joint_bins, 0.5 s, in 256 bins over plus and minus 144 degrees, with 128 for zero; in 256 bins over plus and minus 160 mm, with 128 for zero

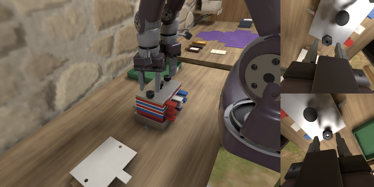R joints -11 23 20 112 0 25 -55, 393 -121 993, -1 0 -100, 92 -40 -1, 47. L joints -26 28 17 107 0 28 -45, 391 24 993, -1 0 -100, -95 -32 0, 47. Torso joints 789. Base. Camera 109 478 1324, 49 -67 -56, -83 -55 -6

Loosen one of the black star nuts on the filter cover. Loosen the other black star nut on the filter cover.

128 131 130 127 128 124 132 126 128 131 130 127 128 125 137 128 128 128 128 128
